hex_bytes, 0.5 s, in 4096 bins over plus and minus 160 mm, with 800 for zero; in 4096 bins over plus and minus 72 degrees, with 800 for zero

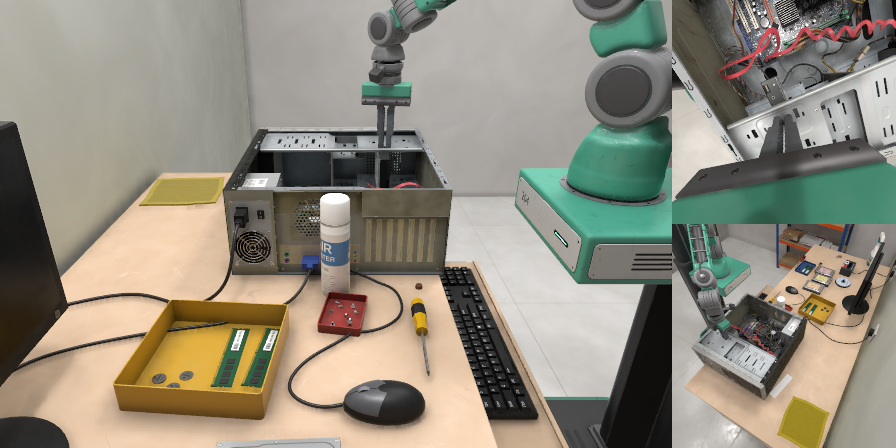R 116 336 1163, 0 100 0, -98 0 18, 6. Camera 497, 0 43 90, 100 1 0

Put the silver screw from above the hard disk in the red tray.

7FF8008007FF80215CFFF
